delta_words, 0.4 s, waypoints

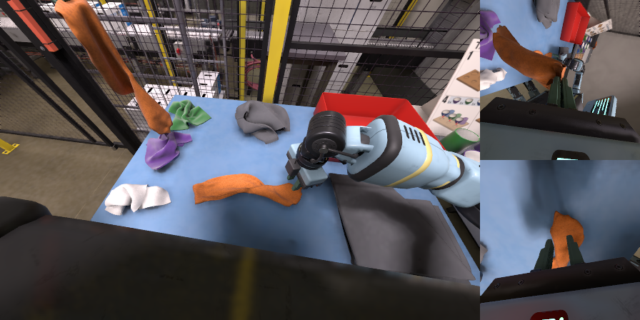R 164 439 230, -3 100 1, 23 2 -97, 26. L -309 61 391, 82 56 -12, 55 -83 -9, 3. Base. Head 8 54. Camera 500, 0 81 58, 100 0 0

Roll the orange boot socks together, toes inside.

R left 4 down 27 near 1 tipnear 1 cw 11 tipright 1 close 3 L close 3 B500500500 E499500
